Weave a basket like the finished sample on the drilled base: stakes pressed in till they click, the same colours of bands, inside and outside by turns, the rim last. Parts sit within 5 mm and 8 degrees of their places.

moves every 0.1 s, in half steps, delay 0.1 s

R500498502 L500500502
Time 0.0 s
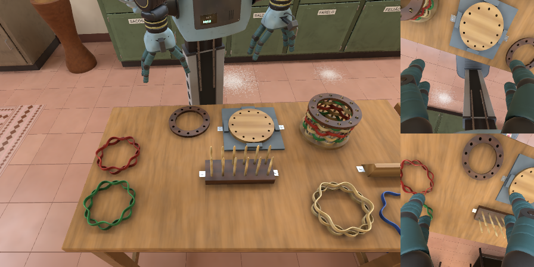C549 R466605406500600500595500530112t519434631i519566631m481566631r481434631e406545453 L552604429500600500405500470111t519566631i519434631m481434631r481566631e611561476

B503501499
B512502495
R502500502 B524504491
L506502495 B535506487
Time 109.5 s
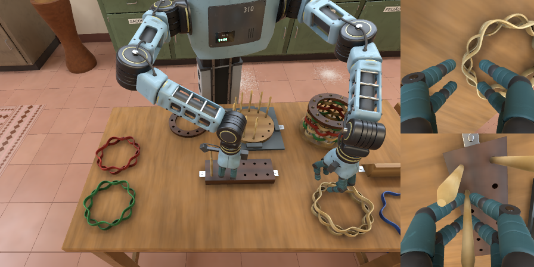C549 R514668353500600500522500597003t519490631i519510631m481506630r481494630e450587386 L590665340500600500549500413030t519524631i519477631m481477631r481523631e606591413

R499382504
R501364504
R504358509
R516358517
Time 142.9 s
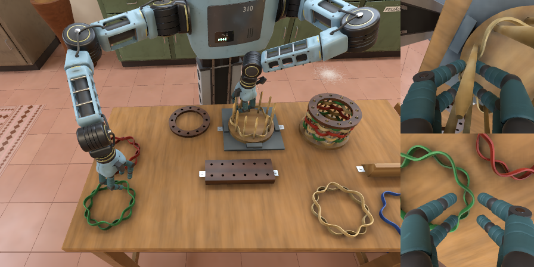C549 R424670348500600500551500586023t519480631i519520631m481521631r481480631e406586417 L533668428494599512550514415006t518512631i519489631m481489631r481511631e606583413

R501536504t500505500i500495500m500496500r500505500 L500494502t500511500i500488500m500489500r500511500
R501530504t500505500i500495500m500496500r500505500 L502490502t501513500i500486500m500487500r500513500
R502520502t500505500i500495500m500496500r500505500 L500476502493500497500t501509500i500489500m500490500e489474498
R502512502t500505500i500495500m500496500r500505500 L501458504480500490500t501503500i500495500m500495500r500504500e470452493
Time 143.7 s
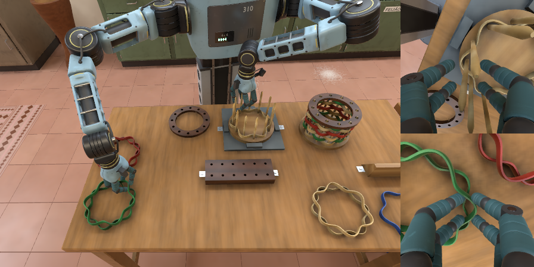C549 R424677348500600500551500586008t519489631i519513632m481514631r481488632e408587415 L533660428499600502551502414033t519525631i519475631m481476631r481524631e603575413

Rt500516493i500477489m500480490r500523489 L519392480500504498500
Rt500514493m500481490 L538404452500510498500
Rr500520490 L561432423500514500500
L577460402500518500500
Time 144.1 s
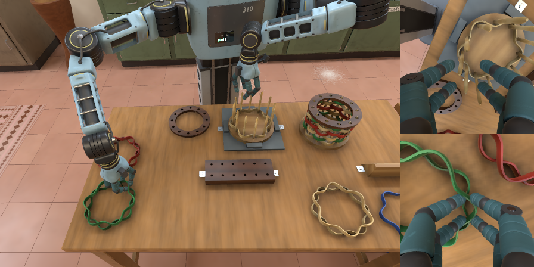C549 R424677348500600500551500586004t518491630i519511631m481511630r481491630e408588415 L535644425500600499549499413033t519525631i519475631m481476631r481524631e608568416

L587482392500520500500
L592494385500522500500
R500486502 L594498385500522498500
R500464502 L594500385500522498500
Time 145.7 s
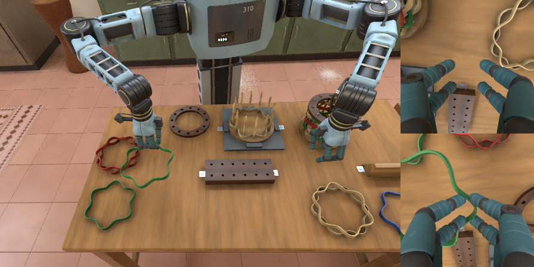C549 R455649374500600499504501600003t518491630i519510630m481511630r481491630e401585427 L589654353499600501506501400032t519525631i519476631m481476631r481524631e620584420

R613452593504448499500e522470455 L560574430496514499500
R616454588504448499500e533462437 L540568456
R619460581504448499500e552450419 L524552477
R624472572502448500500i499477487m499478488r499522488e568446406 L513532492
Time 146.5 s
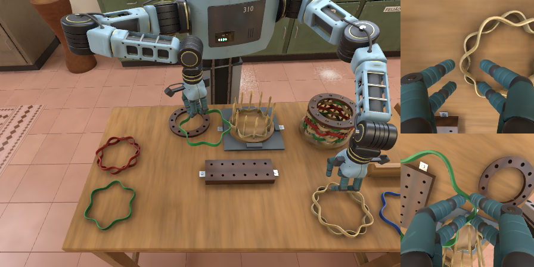C549 R490639396499600499454500589003t518491630i519510630m481511630r481491630e416573407 L599668341500600500499500400032t519525631i519476631m481476631r481524631e610593415

R619500593502448498500
R614500597502448498500t502514493i499477487m499478488r499522488
R609500593504448497500i499477487m499478488r499522488
R606500586504450497500i499477487m499478488r499522488e645486460
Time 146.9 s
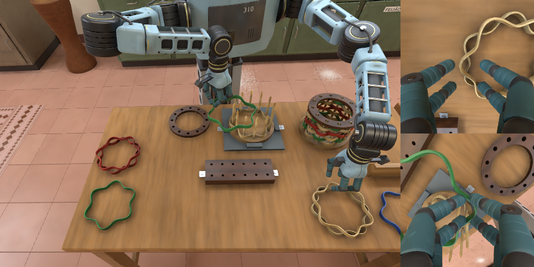C549 R509639409499600499431500573003t518491630i519510630m481511630r481491630e437568393 L599668341500600500499500400032t519525631i519476631m481476631r481524631e611593415

R591506570504458497500i499476487m499478488r499522488
R567518551502470498500i499476487m499478488r499522488
R541522533502482498500i499476487m499478488r499522488
Ri499476487m499478488r499522488
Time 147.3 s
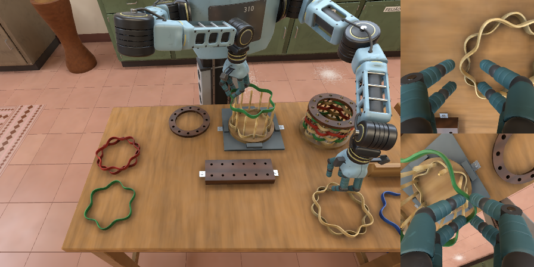C549 R524640420499600500416499555003t518491630i519510630m481511630r481491630e458566388 L599668342500600500499500400032t519525631i519476631m481476631r481524631e610593415

Ri499476487m499478488r499522488
Ri499476487m499478488r499522488
Ri499476487m499478488r499522488
Ri498476487m499478488r498522488
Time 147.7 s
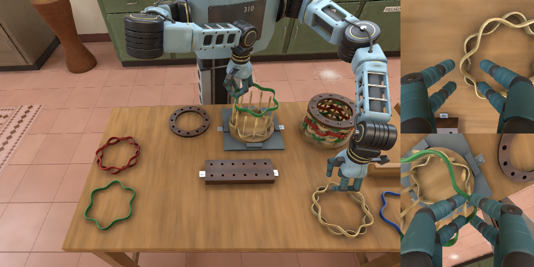C549 R526642422500600500414500551003t518491630i519510630m481511630r481491630e462567387 L599668341500600500499500400032t519525631i519476631m481476631r481524631e610593415

R500500502i498476487m498478488r498522488
Ri498476487m498478488r498522488
Ri498476487m498478488r498522488
R498502500i498476487m498478488r498522488 L496496503
Ri498476487m498478488r498522488
Ri498476487m498478488r498522488
Ri498476487m498478488r498522488
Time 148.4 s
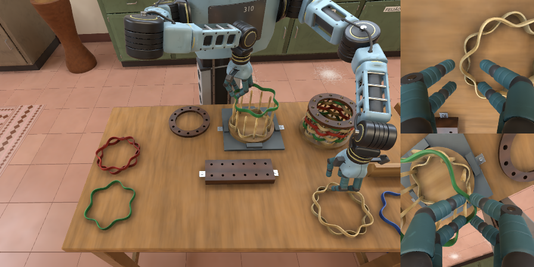C549 R526642422500600500414500551003t518491630i519510630m481511630r481491630e461567387 L599668341500600500499500400032t519525631i519476631m481476631r481524631e610593415

Ri498476487m498478488r498522488
Ri498476487m498478488r498522488
Ri498476487m498478488r498522488
R498500502i498476487m498478487r498522488
R497510505498500498500i498476487m498478487r498522488
R497520505i498476487m498478487r498522488
R497528505498500498500i498476487m498478488r498522488
R496534503498500498500i498476487m498478488r498522488
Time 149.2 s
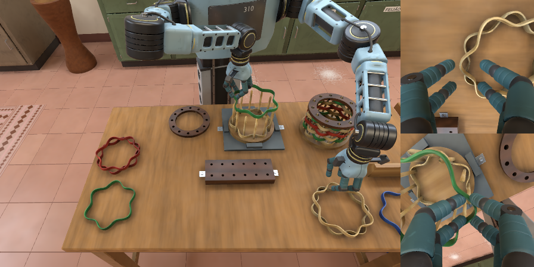C549 R526644422500600500414501551003t518491630i519510630m481511630r481491630e462567387 L599668341500600500499500400032t519525631i519476631m481476631r481524631e610593415

R498546502i498476487m498478488r498522488
R498558502500500500500i498476487m498478488r498522488
R498572502500500502500i498476487m498478488r498522488
R498580502i498476487m498478488r498522488
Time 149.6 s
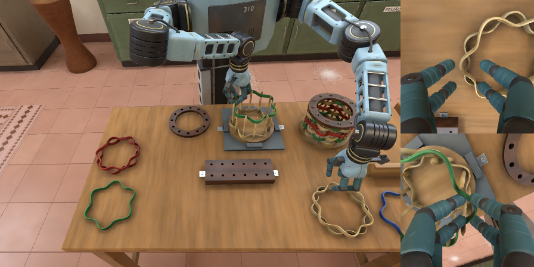C549 R526652422501600499414501551003t518491630i519510630m481511630r481491630e463571386 L599668341500600499499499400032t519525631i519476631m481476631r481524631e610593415

R498578502500500502500i498476487m498478488r498522488
R498572502501500504500i498476487m498478488r498522488
R498558502503500504500i498476487m498478487r498522488
R500544500503500504500i498476487m498478487r498522488e516520499
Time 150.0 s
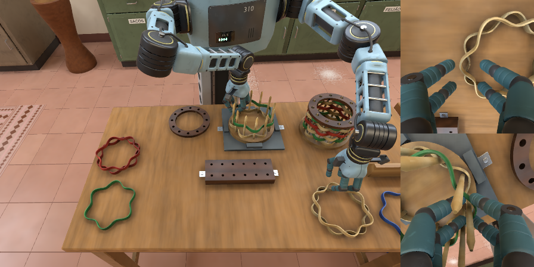C549 R526664422498600500414499551003t518491630i519510630m481511630r481491630e467577385 L599668341500600499499499400032t519525631i519476631m481476631r481524631e610593415

R500528500i498476487m498478487r498522488
Ri498476487m498478488r498522488
Ri498476487m498478488r498522488
Ri498476487m498478488r498522488
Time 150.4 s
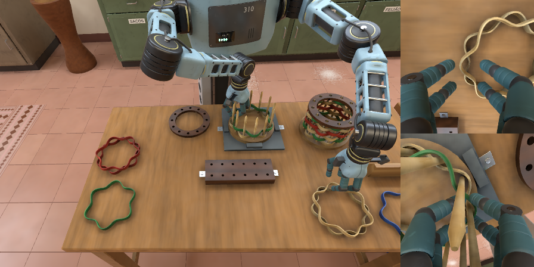C549 R526668422497600501414497551003t518491630i519510630m481511630r481491630e470580385 L599668341500600500499500400032t519525631i519476631m481476631r481524631e610593415

R498500502i498476487m498478487r498522488
Ri498476487m498478487r498522488
Rt501511495i498482491m498483491r498517492 L499500504t500496500i500504500m500504500r500495500
R498498502t500504499i499494498m499494498r499506498 L499510504
R498496502t500499500i500501500m500501500r500499500 L499524504t500496500i500504500m500504500
Rt500497500i500503500m500503500r500497500 L499534504t500496500i500504500m500504500r500496500
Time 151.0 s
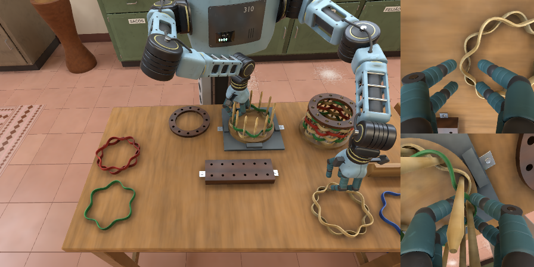C549 R526668422497600501414497551005t518490630i519511631m481512630r481490631e470580385 L599669342500600500499500400026t519521631i519479631m481479631r481520631e611593415

R498496502t500495500i500505500m500504500r500495500 L499540504t500496500i500504500m500504500r500496500
R498492502t501487500i500512500m500513500r500487500 L500534502t500496500i500504500m500504500r500496500
R498484502t501485500i500513500m500515501r500486500 L501528504t500496500i500504500m500504500r500496500
R498468502498500498500t501491500i500508500m500508501r500491500 Lt500496500i500504500m500504500r500496500
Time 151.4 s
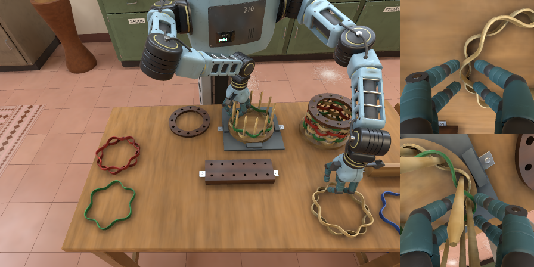C549 R526667422497600501414497551027t518478631i519522631m481523631r481479631e469579385 L599676342500600500499500400016t519516631i519483631m481484631r481516631e608597415

R498450502497500494500t500498500i500503500m500501500 L498508502t500496500i500504500m500504500r500496500
R498436502m500498500 Lt500496500i500504500m500504500r500496500
R498424500i500499500 Lt500496500i500504500m500504500r500496500
R496404501 Lt500498500i500504499m500504499r500496499
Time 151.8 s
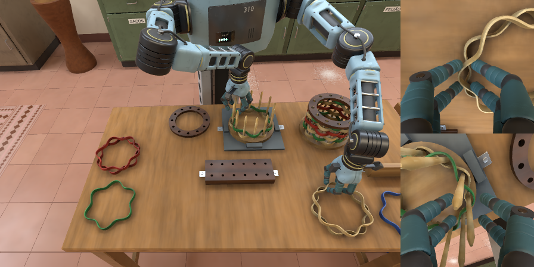C549 R526660422500600500414500551032t518476631i519525631m481524631r481476631e467576385 L599677342500600500499500400010t519513631i519486631m481486631r481513631e608598415

R487388496 Lt500493496i500513494m500513494r500487494
R458396481500506500500 Lt500487493i500522488m500522488r500478488
R428418463502512500500 Lt500485492i500524487m500524487r500476487
R407450436502516500500 Lt500487494i500521489m500522489r500478488
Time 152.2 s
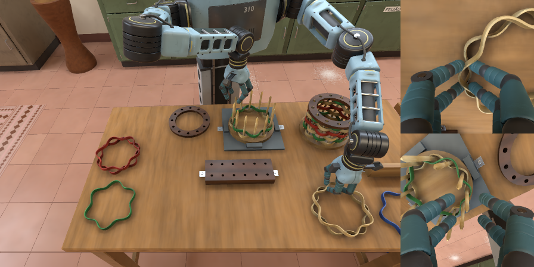C549 R522643419500600500415501553031t518476631i519524631m481524631r481475631e455567388 L599677342500600500499500400003t518510629i519490629m481490630r481510630e608598415

R397478416500518500500 Lm500521489
R391498407500518502500e352520556
R385512406500518502500e360526569 L499494504i500519490
R378518415500516502500e367536580 L501474504
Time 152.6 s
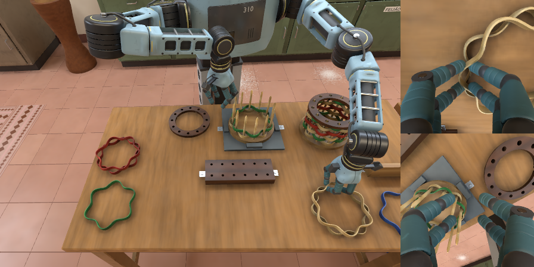C549 R505641405501600500421501561031t518476631i519524631m481524631r481475631e430570396 L599677342500600500499500400003t517509629i519490629m481490630r481510630e608598415

R372522424498514502500 L499450506
R364522438498514502500 L491422516500498500500
R359524451498512502500 L479404530500496500500
R355524464498512502500 L458406557500492500500
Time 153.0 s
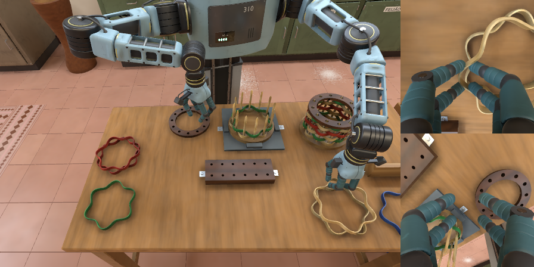C549 R488643395501600501425501566031t518476631i519524631m481524631r481475631e415575407 L598669342500600499499499400003t517509629i519490629m481490630r481510630e611594416

R352524479499512504500 L439418585502486500500
R350524494499514504500 L424430606502482502500
R349526506501514504500 L418438615502480502500e550450539
R351528522501514504500e468566663 L416440618502480502500e537454536
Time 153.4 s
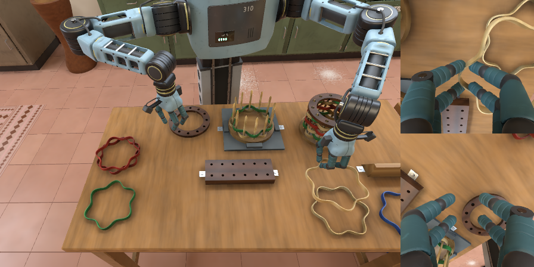C549 R462647391502600500430501572031t518476631i519524631m481524631r481475631e398587435 L587655357501600499508499400003t517509629i519490629m481490630r481510630e623583423

R354530536501514504500e486564665 L414442618502480502500e526456532
R359532551500516502500e503560668 L414444618502480502500
R364534558500518502500e518546661 L414444618502480502500
R364536554501518504500e526530640 L415446620504480501500
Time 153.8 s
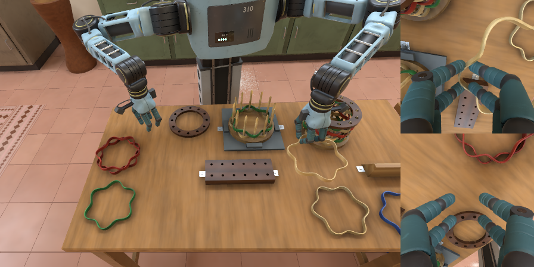C549 R442651396502600500435501576031t518476631i519524631m481524631r481475631e397595455 L575647372501600498517498401003t517509629i519490629m481490630r481510630e627577427

R361538540501520504500e528518607 L415450620504480501500t502488494i499520490m499521488r499478488
R357538519501520504500e521510569 L413462620504480501500i499520490m499521488r499478488
R356538501501518504500e513506536 L411474621502480502500i499520490m499521489r499478488
R364542489501518504500e504502509 L409486623502480502500i499520489m499521488r499478488
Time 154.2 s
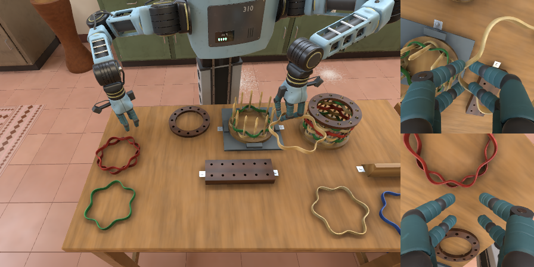C549 R421657401501600500444501583031t518476631i519524631m481524631r481475631e401599474 L561640391500600499528499404003t518509629i519490630m481490630r481510630e627572428

R377546485500516502500e499504492 L408492625502480502500i499520489m499521488r499478488
R410550488 L408496627502478502500i499520489m499521488r499478488
R446550494498506502500 L408498627502478502500i499520489m499521488r499478488
R473536499 L413500622502478502500i498520490m498521489r498478488
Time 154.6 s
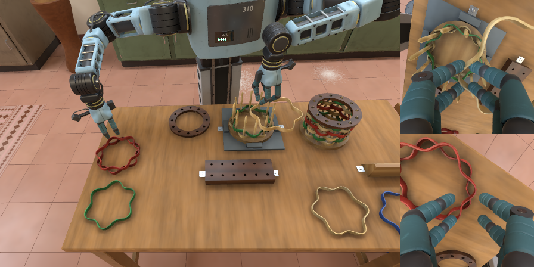C549 R403665398502600501450500587031t518476631i519524631m481524631r481475631e401600474 L547639409501600499538499408003t518509629i519490630m481490630r481510630e621568424

L420502615502480502500i498520490m498521489r498478488
L438512591502486502500i498520490m498521489r498478488
L457520563502490502500i498520490m498521489r498478488
L476520537i498520489m498521489r498478488
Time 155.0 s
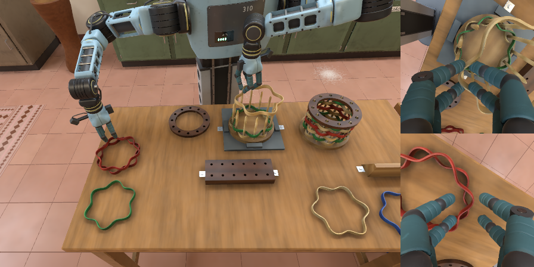C549 R401668398501600500451500587031t518476631i519524631m481524631r481475631e401600474 L535640426501600499547498412003t518509629i519490630m481490630r481510630e609565418

Lt502488495i498520489m498521489r498478488
Li498520490m498521489r498478488
Li498520490m498521489r498478488
Li498520489m498521488r498478487
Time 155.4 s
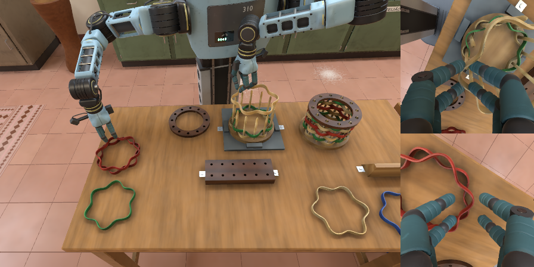C549 R401668398500600500451500587031t518476631i519524631m481524631r481475631e401600474 L533642429500600500549500413003t518510630i519490630m481490630r481510630e605566416

Li498520489m498521489r498478488
Li498520489m498521489r498478488
Li498520489m498521489r498478488
L504500501i498520489m498521489r498478488
R505498503 Li498520489m498521489r498478488
Li498520489m498521489r498478488
Li498520489m498521489r498478488
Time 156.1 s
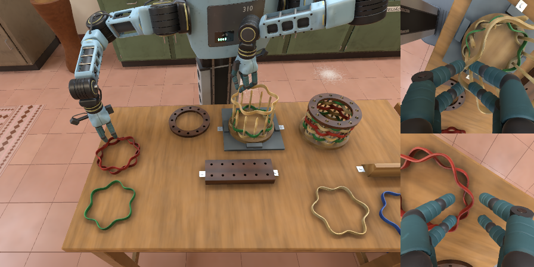C549 R401668398500600500451500587031t518476631i519524631m481524631r481475631e401600474 L533642428500600500549500413003t518510630i519490630m481490630r481510630e605566416

L502500502t502488494i498520489m498521489r498478488
R500498502 Li498520489m498521488r498478487
Li498520489m498521488r498478487
Li498520489m498521488r498478487
L502504502i498520489m498521489r498478488
L504514501500498500500i498520489m498521489r498478488
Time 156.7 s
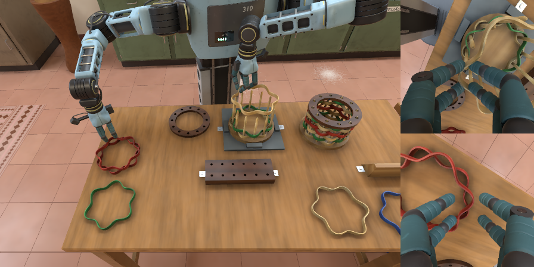C549 R401668398500600500451500587031t518476631i519524631m481524631r481475631e401600474 L533642428500600500549500413003t518510629i519490630m481490630r481510630e605566416

L504524501i498520489m498521489r498478488
L502528502i497520489m498521488r498478487
L502536502500498500500i497520489m497521488r497478487
L503546504i497520489m497521488r497478487
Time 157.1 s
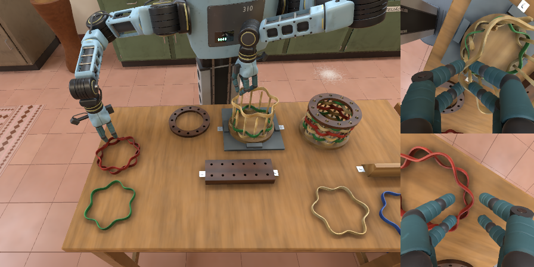C549 R401668398500600500451500587031t518476631i519524631m481524631r481475631e401600474 L533646428500600500550500413003t518510629i519490630m481490630r481510630e605568415

L502560502i497520489m497521489r497478488
L500572502i497520489m497521489r497478488
L501576504i497520489m497521488r497478487
L501572504i497520489m497521488r497478487
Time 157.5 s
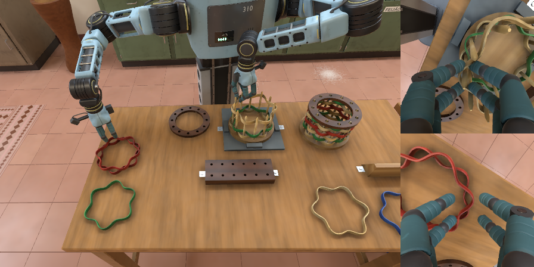C549 R401668398500600500451500587031t518476631i519524631m481524631r481475631e401600474 L533657428501600500550500414003t518510629i519490630m481490630r481510630e602574413

L503562504i497520489m497521488r497478487
L503550504i497520489m497521489r497478488e486522492
L503534504i497520489m497521489r497478488
Li497520489m497521489r497478488
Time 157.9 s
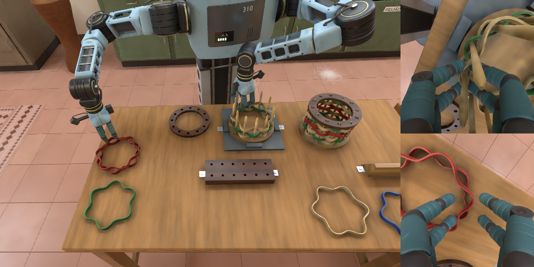C549 R401668398500600500451500587031t518476631i519524631m481524631r481475631e401600474 L533666428501600500550500414003t518510629i519490630m481490630r481510630e600578411

L500508502i497520489m497521488r497478487
Li497520489m497521488r497478487
Li497520489m497521489r497478488
Li497520489m497521489r497478488
